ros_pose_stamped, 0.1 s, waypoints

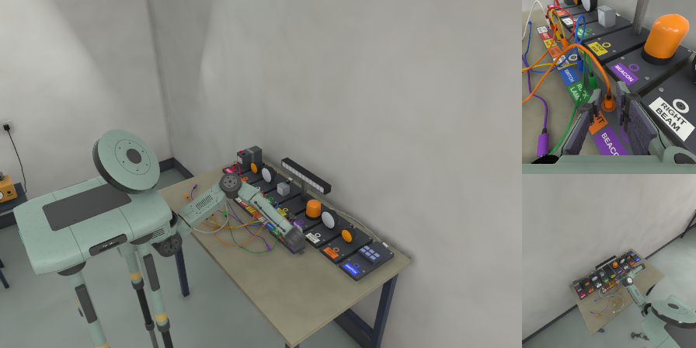R 764 -175 57, 47 67 -57, 82 -58 0, 24. Base. Camera -169 -1246 1301, 49 68 -55, 81 -59 -1
pose: {position: {x: 0.7643, y: -0.1749, z: 0.0573}, orientation: {x: -0.787, y: -0.408, z: -0.410, w: 0.214}}
gripper: {position: 0.0244}
base: {forward: 0.0000, left: 0.0000, turn_left: 0.000}

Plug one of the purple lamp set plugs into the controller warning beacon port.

pose: {position: {x: 0.7525, y: -0.1911, z: 0.0773}, orientation: {x: -0.789, y: -0.411, z: -0.405, w: 0.213}}
base: {forward: 0.0001, left: -0.0004, turn_left: 0.000}
